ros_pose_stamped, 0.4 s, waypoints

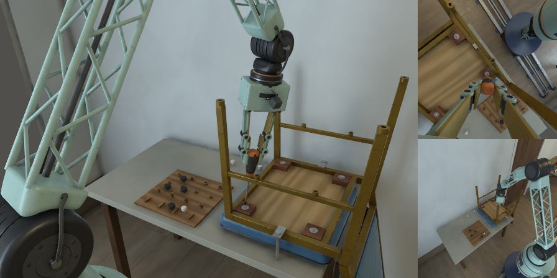R 410 -515 289, 4 15 -99, 5 99 15, 31. Base. Camera -447 -189 803, 87 -20 -44, -25 -97 -6
pose: {position: {x: 0.4103, y: -0.5149, z: 0.2890}, orientation: {x: 0.029, y: 0.997, z: 0.075, w: 0.019}}
gripper: {position: 0.0314}
base: {forward: 0.0000, left: 0.0000, turn_left: 0.000}

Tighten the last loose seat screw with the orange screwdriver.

pose: {position: {x: 0.4090, y: -0.5111, z: 0.2897}, orientation: {x: -0.290, y: 0.954, z: 0.071, w: 0.038}}
gripper: {position: 0.0000}
base: {forward: 0.0002, left: 0.0000, turn_left: 0.000}
